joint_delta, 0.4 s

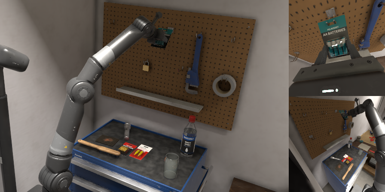R joints 14 12 -21 41 37 67 -27, 624 -195 635, 93 0 -38, 0 -100 1, 61. Camera -724 -776 871, 84 40 -36, 46 -89 8

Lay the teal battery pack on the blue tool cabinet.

R529532496409515563534496
